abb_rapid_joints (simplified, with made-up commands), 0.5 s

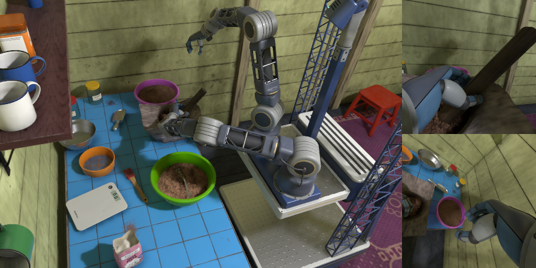R joints 51 12 -32 103 44 45 -66, 379 -599 420, 0 0 -100, 75 -66 0, 35, tips 13 15 104, 17 64 105, 3 63 105, -10 64 102. L joints -31 81 41 62 54 46 -70, 460 -487 157, -81 -33 -49, -21 94 -28, 30, tips 13 -17 104, 18 -60 105, 4 -61 105, -10 -61 102. Torso joints 295. Camera 885 768 1202, -28 -68 -67, -94 34 5
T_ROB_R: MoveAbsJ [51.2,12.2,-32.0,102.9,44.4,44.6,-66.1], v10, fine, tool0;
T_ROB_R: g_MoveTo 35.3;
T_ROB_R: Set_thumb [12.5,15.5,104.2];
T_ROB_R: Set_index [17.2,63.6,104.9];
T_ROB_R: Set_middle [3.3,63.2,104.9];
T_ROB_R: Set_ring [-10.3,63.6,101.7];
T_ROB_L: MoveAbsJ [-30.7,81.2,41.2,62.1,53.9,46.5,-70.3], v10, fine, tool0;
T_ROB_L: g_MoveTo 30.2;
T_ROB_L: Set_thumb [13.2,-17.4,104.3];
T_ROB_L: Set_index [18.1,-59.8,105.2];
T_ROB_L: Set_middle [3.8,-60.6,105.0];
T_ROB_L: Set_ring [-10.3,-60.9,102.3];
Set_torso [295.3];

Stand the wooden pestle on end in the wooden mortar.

T_ROB_R: g_MoveTo 35.8;
T_ROB_R: Set_thumb [12.5,15.6,104.2];
T_ROB_R: Set_index [17.2,63.7,104.9];
T_ROB_R: Set_middle [3.3,63.3,104.9];
T_ROB_R: Set_ring [-10.3,63.7,101.7];
T_ROB_L: MoveAbsJ [-30.7,81.2,41.1,62.1,53.9,46.6,-70.1], v10, fine, tool0;
T_ROB_L: g_MoveTo 55.4;
T_ROB_L: Set_thumb [12.8,-3.3,103.4];
T_ROB_L: Set_index [18.1,-73.9,105.3];
T_ROB_L: Set_middle [3.8,-74.5,105.1];
T_ROB_L: Set_ring [-10.3,-73.9,102.4];
